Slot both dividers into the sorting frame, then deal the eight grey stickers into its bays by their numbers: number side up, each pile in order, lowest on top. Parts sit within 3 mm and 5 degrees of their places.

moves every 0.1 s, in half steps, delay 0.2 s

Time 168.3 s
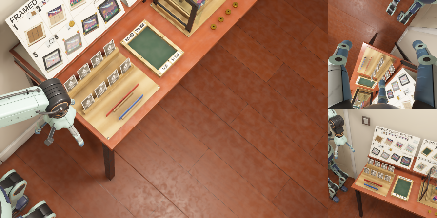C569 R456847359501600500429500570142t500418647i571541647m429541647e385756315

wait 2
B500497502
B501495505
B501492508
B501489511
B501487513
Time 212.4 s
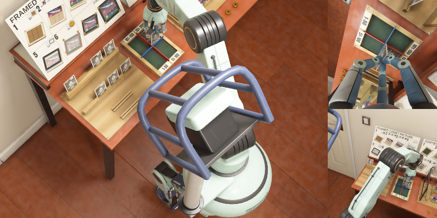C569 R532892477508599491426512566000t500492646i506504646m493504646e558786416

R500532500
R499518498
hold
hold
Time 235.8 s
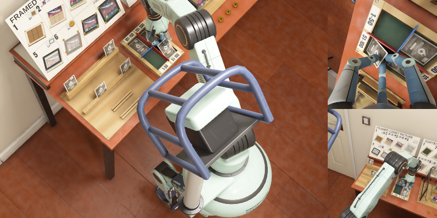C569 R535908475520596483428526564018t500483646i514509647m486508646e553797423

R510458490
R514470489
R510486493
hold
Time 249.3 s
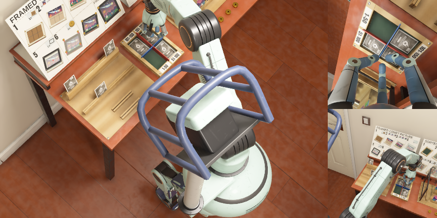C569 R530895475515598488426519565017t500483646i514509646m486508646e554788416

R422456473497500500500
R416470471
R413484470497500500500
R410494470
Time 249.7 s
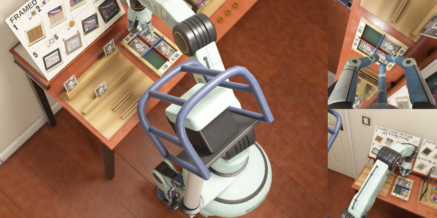C569 R514884469516598487427520565017t500483646i514509646m486508646e548788412

R410500470497500500500
R414504469
R421508472
R443506480500498500500
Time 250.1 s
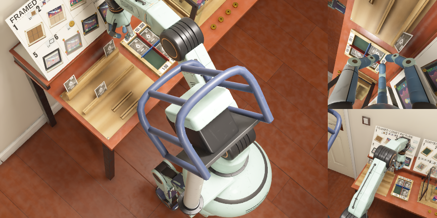C569 R492883462517598485427522564017t500483646i514509646m486508646e539796411

R466504488
R485502494
hold
hold
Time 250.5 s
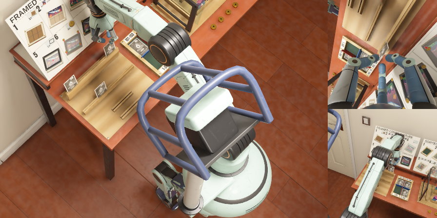C569 R484884459517597486426522564017t500483646i514509646m486508646e534800410

hold
R503518500
R506534498499502498500t500504500i497498500m504498500
R506536495
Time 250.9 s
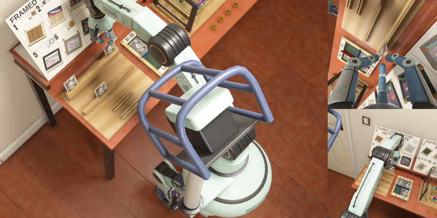C569 R483885459517598486426522564017t500483646i514509646m486508646e534800410

R505528496t500504500i497498500
R503514498t500504500i497498500m504498500
R502506499t500504500i497498500m504498500
Rt500504500i496498500m504498500
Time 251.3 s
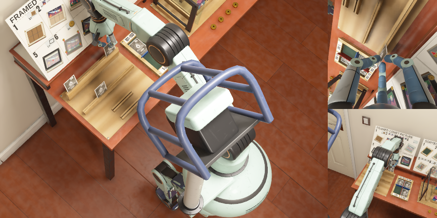C569 R485891458517597485427523564007t500489646i510506646m491506646e533802411

Rt500504500i496498500m504498500
Rt500499500i496497500m504497500
R500496500t500502499i498498498m503498498
R497480502t500506497i494496496m506496495
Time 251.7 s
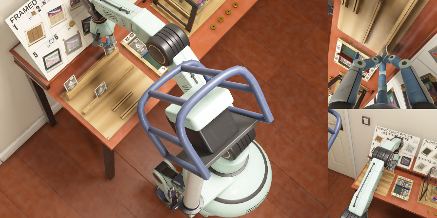C569 R485891458517597485427523564002t500490647i508505647m493504648e533802411

R492462506t500510495i490494493m510494492
R492460506
R495470504
R497484502
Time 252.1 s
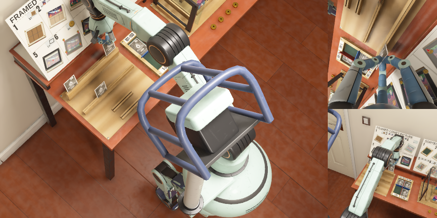C569 R483884459517597485427523564000t500492646i507504646m495504646e534801411

hold
hold
R524500502500500503500
R552500503501500504500
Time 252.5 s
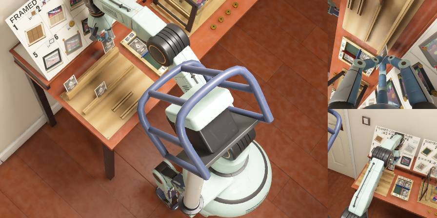C569 R483883459517597485427523564000t500492646i507504646m495504646e534801411

R579496506502500503500
R592496506504500502500
R598496507504500505500
R600496507504498505500
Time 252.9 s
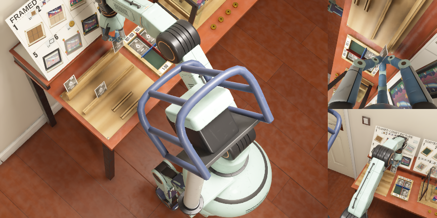C569 R501882460514598487426519565000t500492646i507504646m495504646e543790409

R600500507504498505500
R599504506504500505500
R599508506502500503500
R599514506504500502500
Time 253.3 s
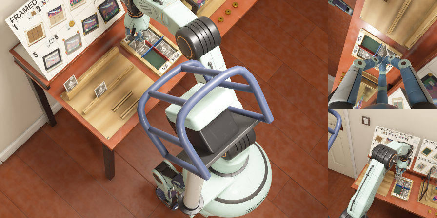C569 R522883462510599490425514565000t500492646i507504646m495504646e555779405

R598520507504500502500
R594524505502500503500
R576530505502500503500
R555538504
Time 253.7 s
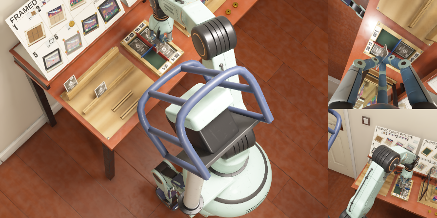C569 R541887463507599492425511565000t500492646i507504646m495504646e565774404

R531548502503500500500m509494495
R513550500
R503542500
R500532500
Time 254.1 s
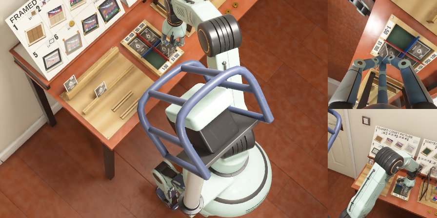C569 R549897463506600493425509565000t500492646i507504646m494504646e566776407

R500518500
R500504500
hold
hold
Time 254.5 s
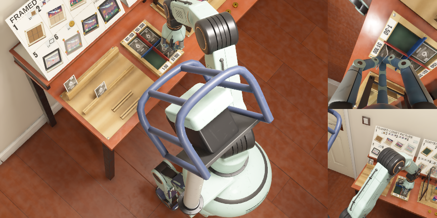C569 R549901463506600493425509565000t500492646i507504646m494504646e565778409

R500502500502500499500
R499504498503498498500
R499504498
Rt500507497i493496496m507496496
R500502500t500502499i498499499m502499499
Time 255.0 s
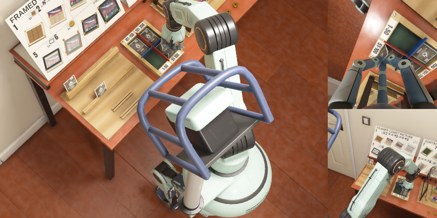C569 R549901463508600495424509564000t500492646i507504646m494504646e565778409

Rt500499500i501500500m499500500
Rt500497500i503501500m497501500
Rt500495500i504502500m496502500
Rt500492500i506503500m493504500
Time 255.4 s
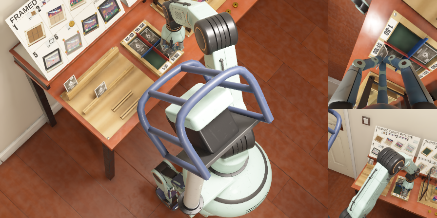C569 R549902463508600495424509564003t500490647i508505646m493505646e565778409

Rt500495500m493503500
hold
hold
hold
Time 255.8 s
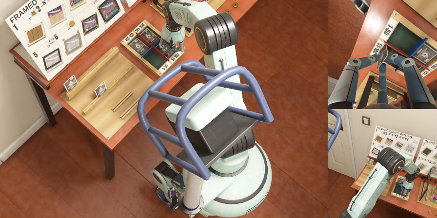C569 R549902463508600495424509564017t500483646i514508646m486508646e565778409

R485506514490502487500
R470510527479502476500
R464516532478502474500
R468518527483502480500
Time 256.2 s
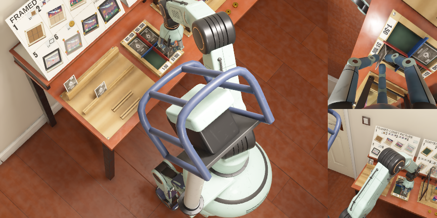C569 R545903467518597485427524564017t500483646i514508646m485508646e561784414

R471524524490502487500i501500500
R469528528499500498500
R454522542511500512500
R446504548518500521500
